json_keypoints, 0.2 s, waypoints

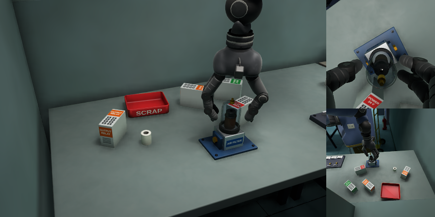R 501 45 105, 0 -1 -100, 78 63 0, 65, tips 0 -45 177, 15 43 178, -15 43 178. Camera 85 581 482, 70 -53 -48, -61 -79 -1
{"arm": {"points": [500.3, 46.3, 225.2, 467.5, 18.4, 105.4, 533.8, 72.3, 105.1], "thumb": [0.0, -44.9, 176.6], "index": [15.2, 43.1, 178.1], "middle": [-15.2, 43.1, 178.1]}}

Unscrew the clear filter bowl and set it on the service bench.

{"arm": {"points": [500.3, 46.5, 225.7, 470.1, 20.7, 105.8, 531.3, 70.5, 105.6], "thumb": [0.0, -39.9, 176.6], "index": [15.2, 38.1, 178.1], "middle": [-15.2, 38.1, 178.1]}}
